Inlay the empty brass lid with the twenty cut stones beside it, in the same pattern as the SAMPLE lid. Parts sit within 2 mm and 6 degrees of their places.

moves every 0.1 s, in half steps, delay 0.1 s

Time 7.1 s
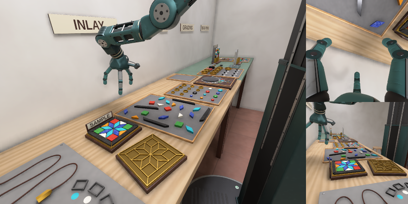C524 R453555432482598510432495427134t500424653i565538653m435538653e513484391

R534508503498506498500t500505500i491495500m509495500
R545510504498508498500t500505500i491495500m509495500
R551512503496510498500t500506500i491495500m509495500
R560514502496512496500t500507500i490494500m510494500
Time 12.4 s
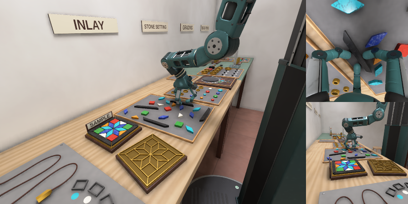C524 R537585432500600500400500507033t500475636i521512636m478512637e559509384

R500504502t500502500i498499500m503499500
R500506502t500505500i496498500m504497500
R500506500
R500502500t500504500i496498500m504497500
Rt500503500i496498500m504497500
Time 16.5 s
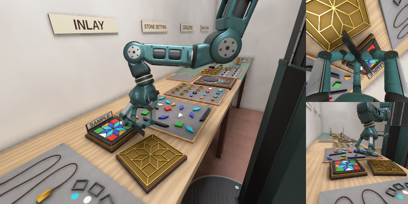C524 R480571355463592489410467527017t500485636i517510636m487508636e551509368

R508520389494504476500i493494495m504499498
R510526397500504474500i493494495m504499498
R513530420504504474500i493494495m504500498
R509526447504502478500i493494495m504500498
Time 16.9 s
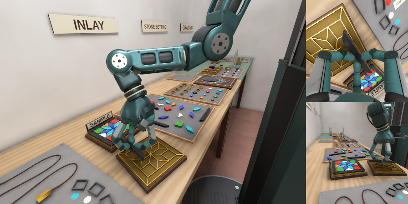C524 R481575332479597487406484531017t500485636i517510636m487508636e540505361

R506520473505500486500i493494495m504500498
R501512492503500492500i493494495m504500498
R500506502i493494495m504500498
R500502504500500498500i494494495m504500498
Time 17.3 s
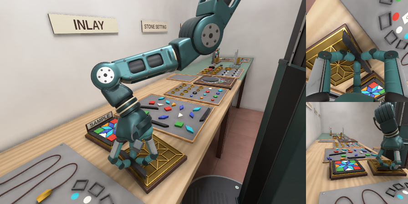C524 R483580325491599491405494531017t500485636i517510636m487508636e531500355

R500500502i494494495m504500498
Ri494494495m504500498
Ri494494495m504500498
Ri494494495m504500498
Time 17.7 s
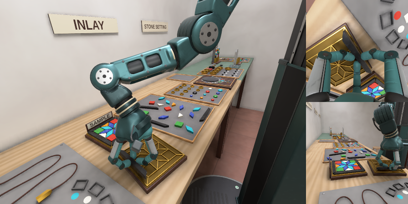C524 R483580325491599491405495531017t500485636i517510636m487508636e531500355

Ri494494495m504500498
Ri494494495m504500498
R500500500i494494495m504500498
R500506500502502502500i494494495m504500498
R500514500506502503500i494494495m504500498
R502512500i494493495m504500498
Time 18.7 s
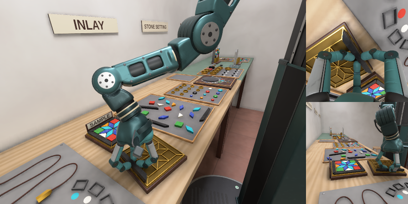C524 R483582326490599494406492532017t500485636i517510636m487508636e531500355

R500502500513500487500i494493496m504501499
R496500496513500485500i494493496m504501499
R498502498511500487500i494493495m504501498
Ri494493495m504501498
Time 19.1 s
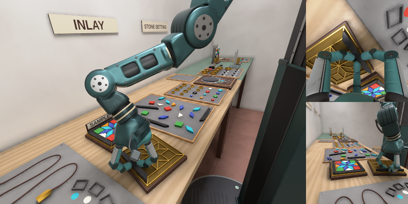C524 R483583326496600501405496531017t500485636i517510636m487508636e524495351

R502498500i494493495m504501498
Ri494493495m504501498
Ri494493495m504501498
Ri494493495m504501498
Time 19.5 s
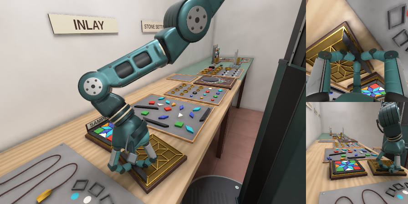C524 R483582326499600503405498531017t500485636i517510636m487508636e521493350

Ri494493495m504501498
Ri494493495m504501498
R500500502500502500500i494493496m504501499
Ri494493496m504501499
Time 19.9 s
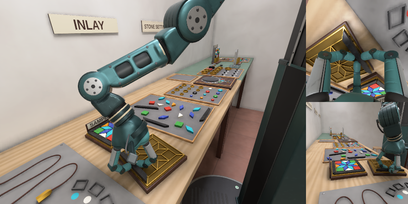C524 R483582326499600503405498531017t500485636i517510636m487508636e521493350

Ri494493495m504501498
Ri494493495m504501498
Ri494493495m504501498
Ri494493495m504501498
Ri494493495m504501498
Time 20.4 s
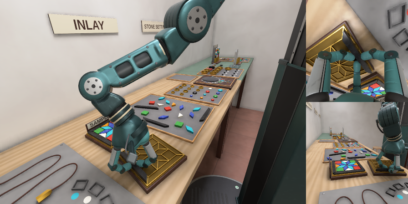C524 R483582326500600503405498532017t500485636i517510636m487508636e521493350

Ri494493495m504501498
Ri495495497m503501499
Rt500501500i498498499m501500500
Rt500499500i501500500m499500500
Rt500498500i501501500m499501500
Rt500497500i502501500m498501500
Rt500497500i502501500m497502500
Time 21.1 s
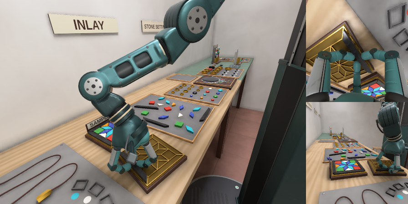C524 R483582326500600503405498532019t500484636i518511637m486508636e521493350

Rt500493500i505503500m494504500
Rt500493500m493504500
Ri502501500
hold
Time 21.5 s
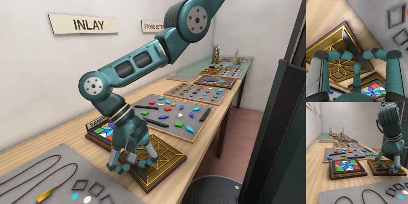C524 R483582326499600503405498532030t500478636i522513636m481511636e521493350

hold
R500494500
R502486500
R502476504500504500500
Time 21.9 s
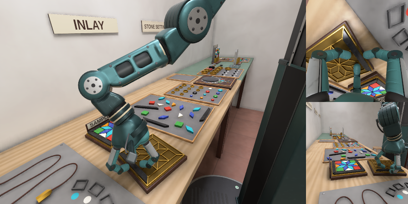C524 R483582326499600503405498532034t500475636i522513636m478513636e522493350

R505470514500510500500
R507468533500526500500
R513474553498542500500
R519486575498560502500
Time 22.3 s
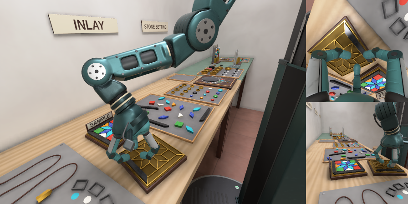C524 R484576330500600503410498544034t500475636i522513636m478513636e528498354

R525496592498574502500
R528500602498584502500
R528500604498590502500
R528500604498592500500
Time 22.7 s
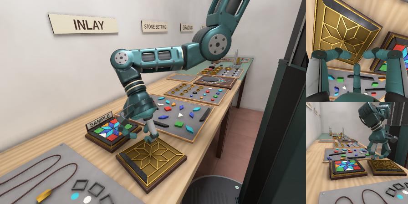C524 R489574349500600502445499584034t500475636i522513636m478513636e543507366

R526500604500592500500
R526502604500594500500
R526504602500594502500
R524510590500586502500
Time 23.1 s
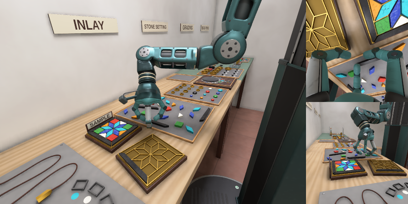C524 R495575371500600500509500600034t500475636i522513636m478513636e558511371

R519518577500572500500
R513528555502552500500
R507534535502532500500
R503528516502516500500
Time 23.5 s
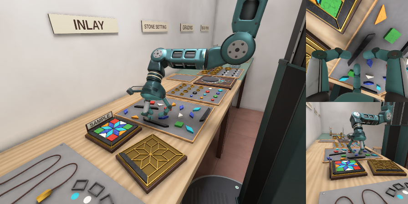C524 R498579385500600499553501585034t500475636i522513636m478513636e566511371

R501520506
hold
hold
hold
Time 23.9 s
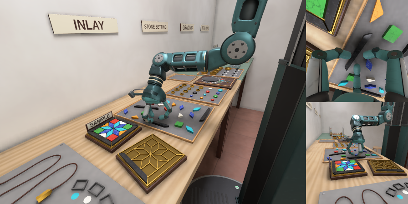C524 R499582386500600500557500582034t500475636i522513636m478513636e566511371

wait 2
R500506498
R502512498500498500500
R502514498
R500510500
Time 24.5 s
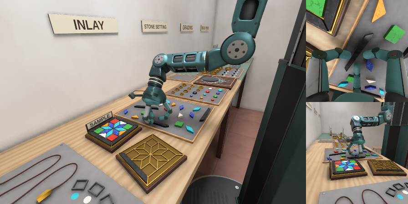C524 R499584386500600500556500583034t500475636i522513636m478513636e566511371

R505506508
R509502515
R514500519
R514500519
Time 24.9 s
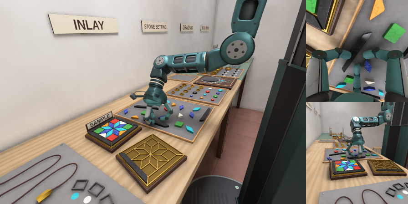C524 R500585388500600500556500583034t500475636i522513636m478513636e566511371

hold
hold
R498500498
R495500494
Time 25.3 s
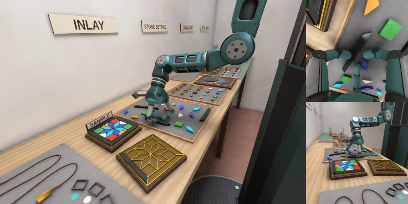C524 R502585390500600500556500583034t500475636i522513636m478513636e567511371

R495500494
hold
hold
hold
R498504498t500506500i496498500m504498500
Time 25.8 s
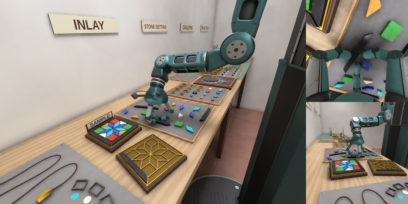C524 R501585389500600500556500583034t500475636i522513636m478513636e567511371

R496508496500498500500
Ri496497500m504498500
Rt500503500i496497500m504498500
Ri496497500m504498500
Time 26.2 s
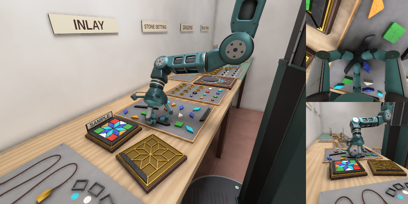C524 R500586388500600500555500583024t500481636i518511637m482510636e566511372

Rt500503500i496497500m504498500
Rt500498500i495497500m504498500
Rm502499500
Rt500500499i499499499
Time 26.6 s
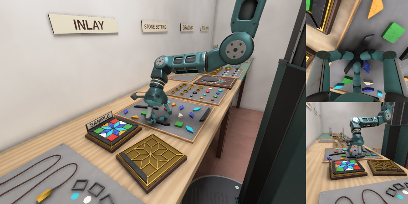C524 R500586388500600500555500583019t500481637i514508637m485509637e566511372

Rt500503499i498499497m502499498
Rt500506498i496497496m505497496
Ri494497496m506497496
hold
R500498500t500505497
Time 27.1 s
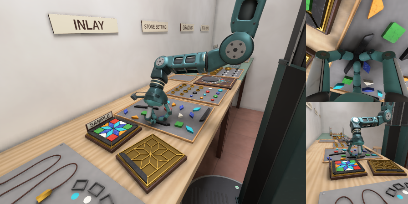C524 R500586388500600500555500583016t500481636i513507636m487508636e566511372

R500496500t500506497m503498498
R500492500i497498498
R500484498
R499478494
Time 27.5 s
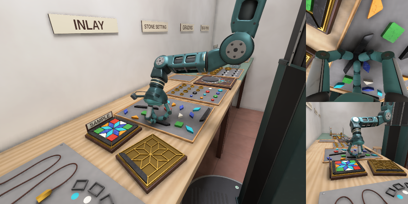C524 R500585388500600500555500583015t500480637i512507635m488507635e566511372

R499474488500502498500
R497470472502506498500
R496470454502508498500
R498474440504510498500t500507496m502498499
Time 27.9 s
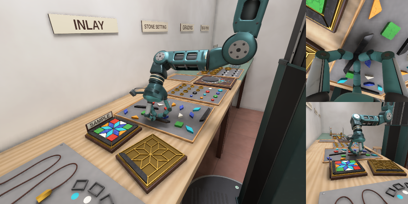C524 R500580386501600500557499582015t500480637i512507635m488507635e568512370

R502478436504512496500
R504482433504512496500
R506488433502512496500
R510494435502512498500
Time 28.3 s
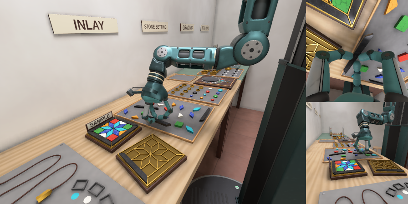C524 R500575373504600503563495578015t500480637i512507635m488507636e573512368

R514498436504512498500t500507495i498497498m502498498
R516500438504512496500i498497498m502498498
R518502438504512496500i498497498m501498498
R521506442504512498500i498497498m501498498
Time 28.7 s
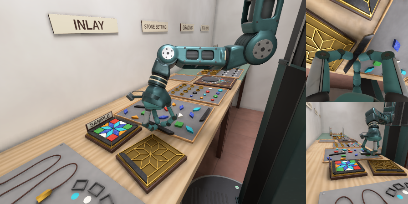C524 R503574360506600506569491572015t500480637i512507635m488507636e578511368

R521510448504510498500i498497498m501498499
R518516460502508498500i498497498m501498499
R514518475500506498500i498497498m501498499
R507516487i498497499m501497499
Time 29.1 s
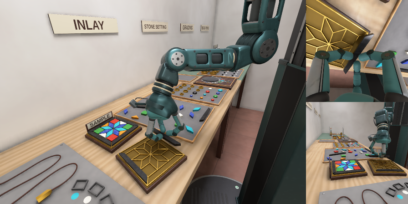C524 R507576349509599508574488566015t500480637i512507635m488507635e579511370

R502510496i499497499m501497499
R500506500i499497499m501497499
Ri499497498m501497499
R500500500i499497498m501497499
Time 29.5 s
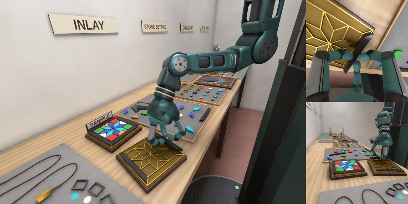C524 R508579347509599508575488565015t500480637i512507636m488507636e580511370

Ri499497498m501497499
Ri499497499m500497499
Ri499497499m500497499
Ri499497499m500497499
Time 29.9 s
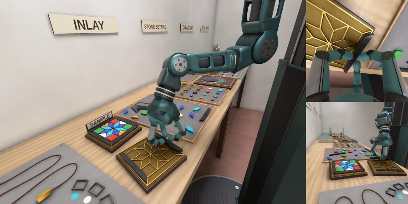C524 R508579347509599508575488565015t500480637i512507636m488507636e580511370

Ri499497499m500497499
R500502500i499497499m500497499
R500508500502502496500i499496499m500497499
R500512500501502492500i499496498m500497499
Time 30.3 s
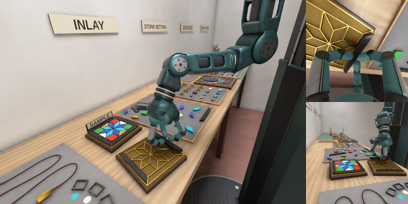C524 R508579347510599508575488565015t500480637i512507636m488507636e580511370

R500512498i499496498m500497499
R500508498i499496498m500497499
R500504498i499496498m500497499
R498502498498500502500i499496499m500497499
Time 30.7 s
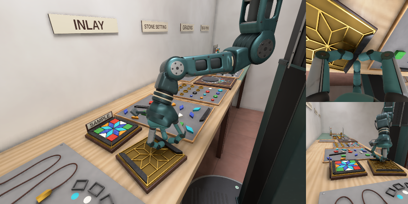C524 R508582347513599508575485564015t500480637i512507636m488507636e577511370

R498502500493500509500i499496499m500497499
R500502500487502513500i499496498m500497499
R500502500487502515500i499496498m500497499
R500502500491500513500i499496498m500497499
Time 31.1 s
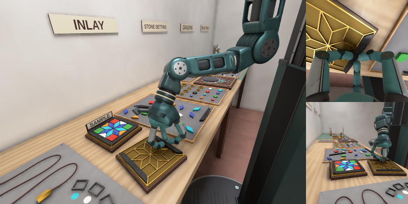C524 R508582347507600502576493565015t500480637i512507636m488507636e580511370

R500502500495500507500i499496498m500497499
Ri499496498m500497499
Ri499496498m500497499
Ri499496499m500497499
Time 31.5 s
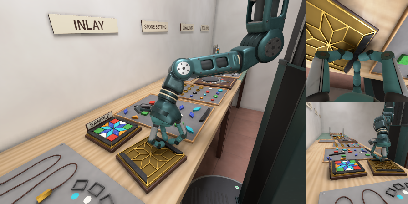C524 R508582347503600499576499565015t500480637i512507636m488507636e584511370

Ri499496499m500497499
Ri499496499m500497499
Ri499496499m500497499
R500500500i499496498m500497499
R500500500500502500500i499496498m500497499
Ri499496498m500497499
Ri500497499m500497499
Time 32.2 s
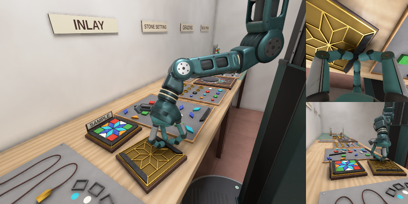C524 R508582347503600499576499565015t500480637i512507636m488507636e584511370

Ri500497499m500497499
Ri499496499m500497499
R500500500i499496499m500497499
Ri499496499m500497499
Rt500506496i500497499m500498499
Rt500502499i500499500m500499500
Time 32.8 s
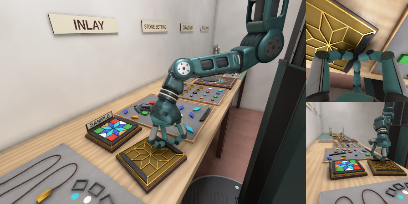C524 R508582347503600499576499564015t500480637i512507636m488507636e584511370

Rt500499500i501500500m499500500
Rt500498500i501501500m499501500
Rt500498500i502501500m498501500
Rt500497500i503502500m497502500
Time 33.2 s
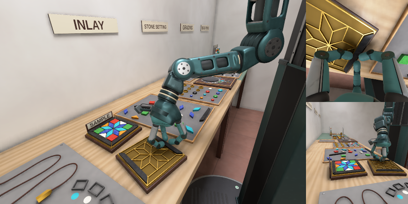C524 R508582347503600499577499564017t500479637i512507636m487507636e584511370

Rt500495500i507504500m493504500
Rt500493499i510506500m491505500
Rt500497499
Rt500499500
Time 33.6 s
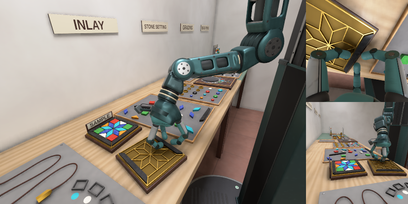C524 R508582347503600499577499564032t500473636i520511636m480512636e584511370

hold
R500496500
R500488502
R497480512
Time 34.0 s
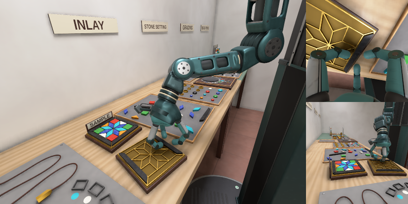C524 R508582347503600499577499564037t500473637i523513636m477513636e584511370

R493474529500498502500
R486474562500496502500
R480478592500494502500
R483486616502494502500
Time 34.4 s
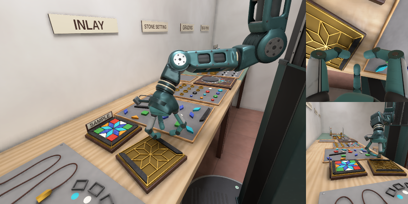C524 R506577356502600499575500566037t500473637i523513636m477513636e584511369

R492496625502494502500
R506508628502494500500
R517516623502494500500
R521520598502494500500
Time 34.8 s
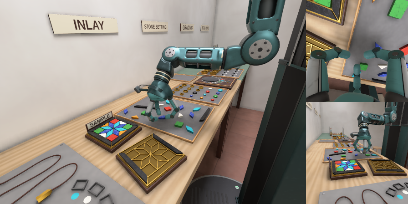C524 R505577381500600499573500569037t500473637i523513636m477513636e578511366

R518524569
R511522535502498500500
R505516512
hold
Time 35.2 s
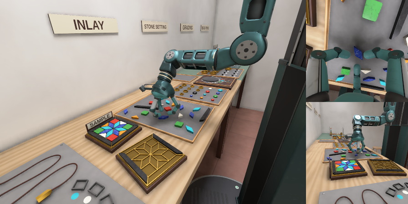C524 R508581394500600499571501571037t500473637i523513636m477513636e573512367

R500502500
hold
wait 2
R500512500t500506499i496498500m504498500
R500522500502498500500t500506499
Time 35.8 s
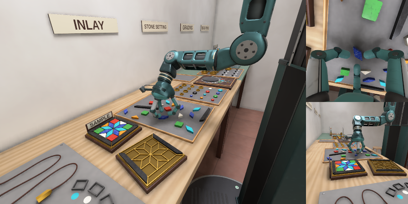C524 R508581394500600500571500571037t500473637i523513636m477513636e573512367

R500520502t500505500i496498500m504498500
R500512502t500503500i496498500m504498500
Ri496498500m504498500
Rt500503500i496498500m504498500
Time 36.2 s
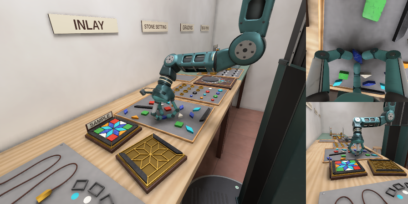C524 R509585394500600501570499571027t500479636i519511636m481511636e572512368

Rt500503500i496498500m504498500
Rt500504500i496498500m504498500
Rt500500499i498499499m502499499
Rt500502497i495497496m505497496
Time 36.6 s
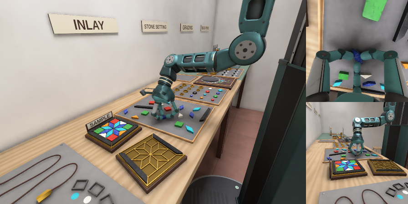C524 R509585394500600501570500571021t500481637i517510637m484509637e572512368

Rt500504496i492495494m508496494
Rt500505497i491495494m508495494
hold
Rt500502499i493496496m505497496
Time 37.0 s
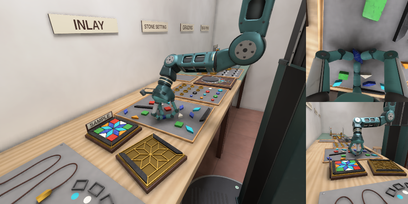C524 R509585394500600501570499571020t500482635i517510637m485509636e572512368

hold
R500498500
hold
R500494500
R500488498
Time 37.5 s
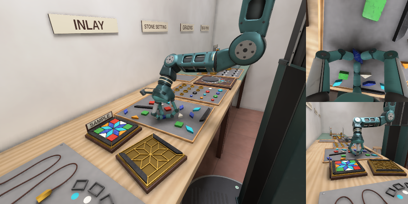C524 R509585394500600501570500571020t500482635i517510637m485509636e573512368

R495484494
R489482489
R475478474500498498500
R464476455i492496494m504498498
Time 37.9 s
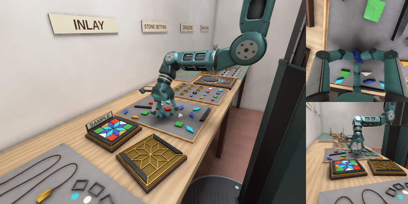C524 R508582393500600501570499571020t500482635i517510637m486508635e573512368

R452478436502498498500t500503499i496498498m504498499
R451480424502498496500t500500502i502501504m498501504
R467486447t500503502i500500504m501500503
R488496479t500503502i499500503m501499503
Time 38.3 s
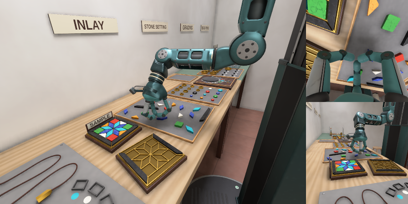C524 R499577381503600502569497572009t500485634i510506633m490506634e571512369

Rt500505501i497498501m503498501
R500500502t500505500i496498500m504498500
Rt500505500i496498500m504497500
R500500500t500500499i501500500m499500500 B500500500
